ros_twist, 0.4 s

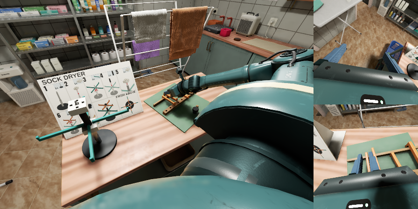R 476 -513 92, 76 -1 -64, 0 -100 1, 19. L 375 445 327, 76 14 -63, 18 -98 0, 110. Base. Head -43 44. Camera 89 -57 554, 53 -50 -69, -69 -73 0

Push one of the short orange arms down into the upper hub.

right_twist: {linear: {x: 0.044, y: 0.002, z: -0.083}, angular: {x: 0.00, y: 0.00, z: -0.03}}
right_gripper: {position: 0.019}
left_twist: {linear: {x: 0.000, y: 0.000, z: 0.000}, angular: {x: 0.00, y: 0.00, z: 0.00}}
left_gripper: {position: 0.110}
cmd_vel: {linear: {x: 0.000, y: 0.000}, angular: {z: 0.000}}
head: {pan: 0.00, tilt: 0.00}
